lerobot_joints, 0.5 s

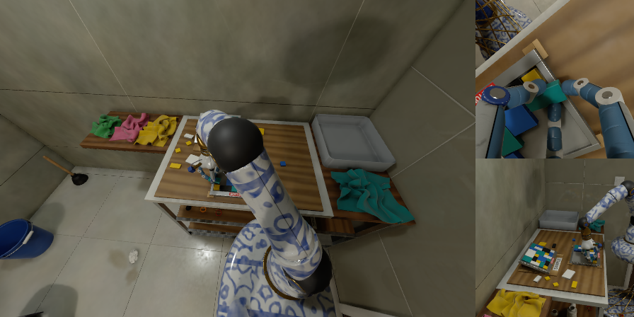R joints -56 37 -21 97 24 61 -2, 369 319 68, -23 0 -97, 88 44 -21, 24, tips 0 -20 146, 15 9 146, -19 10 147. Torso joints 527. Base. Head 6 53. Camera 14 159 703, 60 6 -80, 11 -99 0
{"j1.pos": -56.4, "j2.pos": 36.5, "j3.pos": -21.1, "j4.pos": 97.4, "j5.pos": 23.9, "j6.pos": 61.2, "j7.pos": -1.9, "grip.pos": 17, "thumb_x.pos": 0.0, "thumb_y.pos": -20.1, "thumb_z.pos": 146.3, "index_x.pos": 15.2, "index_y.pos": 9.0, "index_z.pos": 146.0, "middle_x.pos": -18.8, "middle_y.pos": 10.4, "middle_z.pos": 146.5, "t1.pos": 526.9, "forward.pos": 0.0, "left.pos": 0.0, "turn_left.pos": 0.0, "pan.pos": 6.0, "tilt.pos": 52.8}

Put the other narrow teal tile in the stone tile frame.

{"j1.pos": -52.3, "j2.pos": 36.4, "j3.pos": -19.9, "j4.pos": 99.1, "j5.pos": 23.1, "j6.pos": 61.8, "j7.pos": -9.7, "grip.pos": 6, "thumb_x.pos": 0.0, "thumb_y.pos": -14.7, "thumb_z.pos": 144.0, "index_x.pos": 11.9, "index_y.pos": 7.2, "index_z.pos": 144.7, "middle_x.pos": -11.8, "middle_y.pos": 4.9, "middle_z.pos": 142.8, "t1.pos": 526.9, "forward.pos": 0.2, "left.pos": 0.1, "turn_left.pos": 0.0, "pan.pos": 6.0, "tilt.pos": 52.8}
